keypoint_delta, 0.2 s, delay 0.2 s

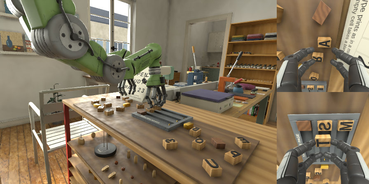R 101 214 732, 12 98 -13, 72 1 69, 34, tips 18 -24 147, 18 26 147, -18 8 141, -18 -8 141. L -65 222 1018, 11 99 -13, 73 1 68, 44, tips 18 30 147, 18 -30 147, -18 -29 146, -18 29 146. Base. Camera 285, 1 20 98, 100 -3 0

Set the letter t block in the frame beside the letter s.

R500503507512500512491499491t500515495i500479493m500500500r500500500 L495506510501499499501500499t500500500i500500500m500501500r500499500 B500500500
